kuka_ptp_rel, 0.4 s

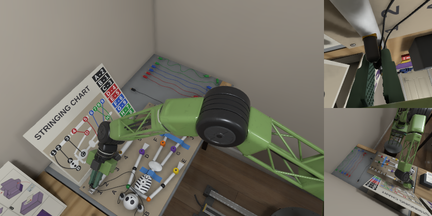R joints -9 59 74 60 54 63, 1043 329 46, 5 72 -69, -100 6 0, 12. Torso joints 548. Base. Camera 647 474 979, 28 -54 -80, -89 -46 0

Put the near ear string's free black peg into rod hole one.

PTP_REL {A1 0.02, A2 0.08, A3 -0.19, A4 -0.16, A5 0.33, A6 0.41}
GRIP(27.3)
